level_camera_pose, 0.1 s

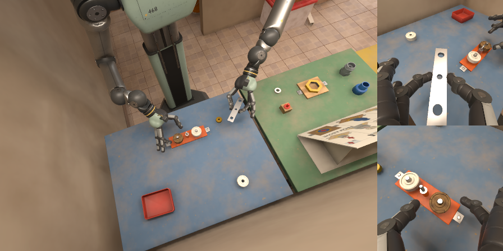R -156 826 320, 55 74 -40, -54 -6 -84, 72, tips 0 -46 145, 23 100 131, 0 44 146, -23 100 131. L 131 767 408, -37 58 -73, -89 0 46, 20, tips 0 19 145, 23 -78 145, 0 -19 146, -23 -78 145. Base. Camera 903, -10 91 40, 99 11 0
R461706330555574460446494416072t500500500i500500500m500500500r500500500 L533692352463558427411500546020t500500500i500500500m500500500r500500500 B500500500

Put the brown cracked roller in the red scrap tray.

Ri500503497r500503497 L533692352463558427411501546005t500485494m500523491
